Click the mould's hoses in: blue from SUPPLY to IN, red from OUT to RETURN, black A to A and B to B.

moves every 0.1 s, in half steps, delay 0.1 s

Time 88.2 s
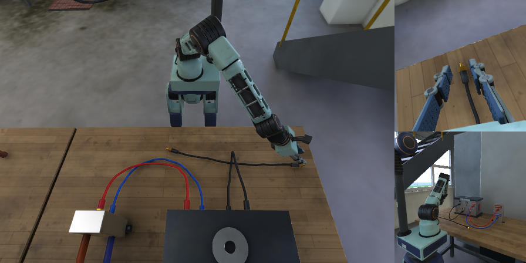C558 R603688334568574496493500400036e505591391

R502538501e506520487
R498522499e506510494
R500510500
hold
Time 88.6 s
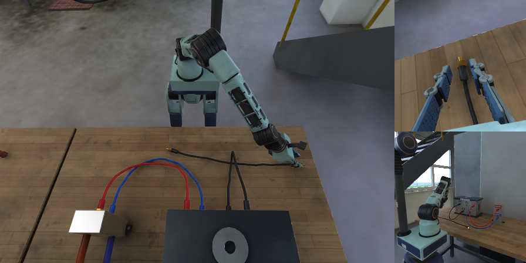C558 R603695334568574497495500400036e506594389

hold
hold
R503508499
R506518499
R508530498
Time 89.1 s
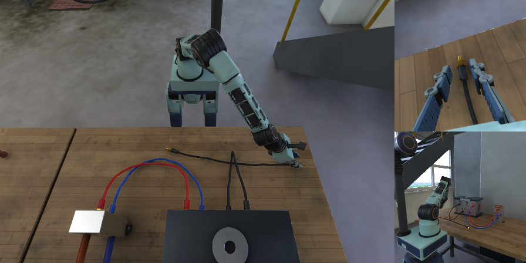C558 R603697334568574497495500400036e507596388

R510538499499502502500
R507536500
R503526499
R499514497
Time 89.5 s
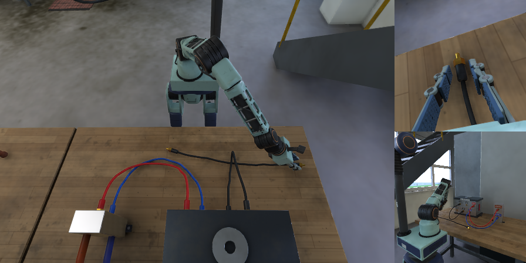C558 R605704334567574496494500400036e508600386

R499508497
R500504500
hold
hold
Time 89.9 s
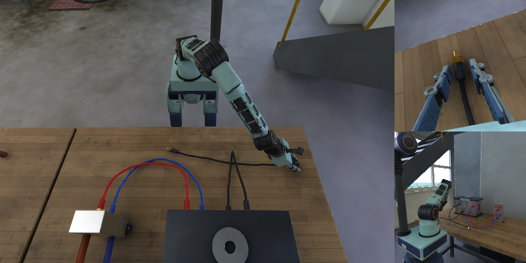C558 R605706334567574496494500400036e508601385

R500500500500500500464
R500500500
hold
hold
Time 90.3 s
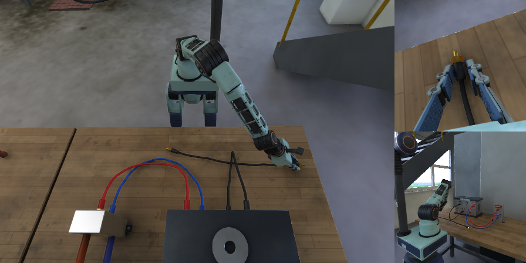C558 R605706334567574496494500400020e508601385

hold
hold
hold
hold
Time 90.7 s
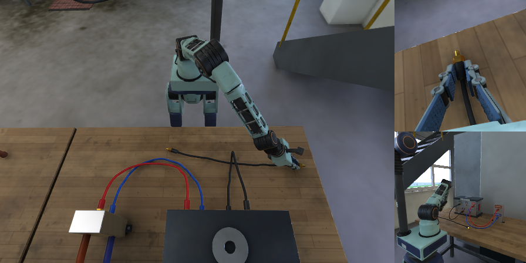C558 R605706334567574496494500400019e508601385

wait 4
R500492500
R502480501
R509460508
R526438519500504500500
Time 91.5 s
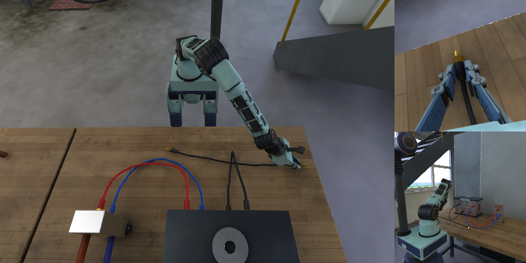C558 R606703334567574496494500400019e508600386

R548432533500512500500
R568444546502524501500
R581460555501532503500
R586476558499534502500
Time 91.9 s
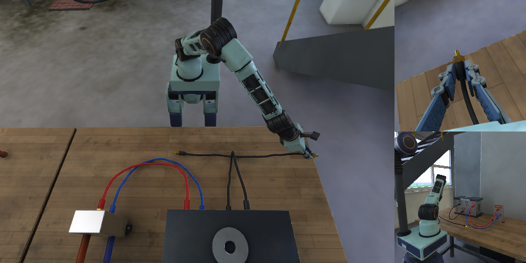C558 R620689344565574486478501403019e518587400

R585486560499534502500
R578494556499534502500
R554496545499530502500
R512498522498526499500
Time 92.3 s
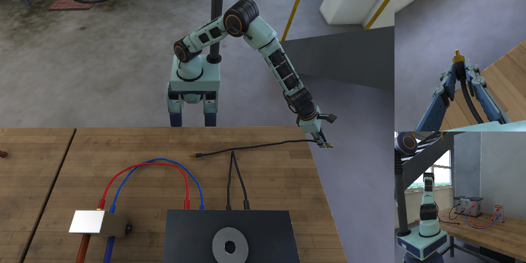C558 R635687355560575472457500410019e534584414

R464502493498526499500
R425508468500530500500
R406510453502532501500
R399508446502534501500
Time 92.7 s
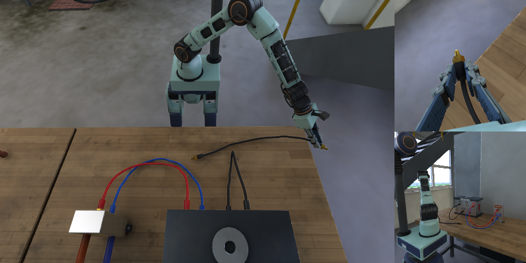C558 R623688350552574457436500423019e536580424

R399508446502536501500
R402508446501536503500
R402508446499536502500
R403508444499536502500
